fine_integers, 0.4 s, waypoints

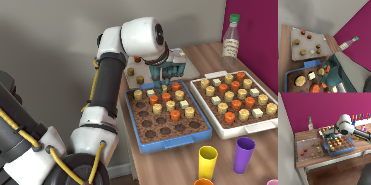R 436 -333 57, 0 0 -100, 100 -1 0, 15, tips 15 26 124, 15 67 125, 7 45 63, -10 42 56, -22 42 51. Base. Camera -72 -613 487, 64 46 -61, 53 -84 -8
43647,-33254,5726,-22347,-22043,-57,1497,1487,2632,12393,1521,6740,12524,680,4519,6283,-976,4227,5644,-2192,4195,5124,0,0,0

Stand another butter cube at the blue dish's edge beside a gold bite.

48597,-32184,7905,-20326,-23867,31,1539,1499,2574,12394,1524,6785,12526,680,4301,7113,-971,3964,6279,-2093,3943,5601,-11,34,-2
